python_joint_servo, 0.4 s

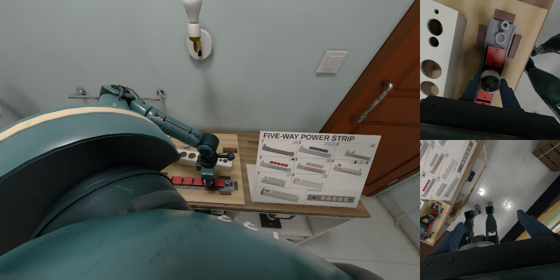R joints 134 48 -104 111 -57 98 -118, 367 -196 437, 0 0 -100, 0 -100 0, 110. L joints 57 74 -93 128 60 -69 13, 292 292 63, 0 0 -100, -72 -69 0, 41. Torso joints 450. Base. Head 47 45. Camera 85 60 601, 48 52 -70, 73 -68 0
right.servo_j([2.334, 0.846, -1.818, 1.945, -0.988, 1.706, -2.065])
right.gripper.move(0.110)
left.servo_j([0.993, 1.294, -1.622, 2.229, 1.051, -1.205, 0.230])
left.gripper.move(0.041)
torso.move(0.450)
base.move(0.000, 0.000, 0.000)
head.move(0.824, 0.778)

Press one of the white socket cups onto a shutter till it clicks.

left.servo_j([0.981, 1.285, -1.627, 2.215, 1.037, -1.193, 0.231])
left.gripper.move(0.031)
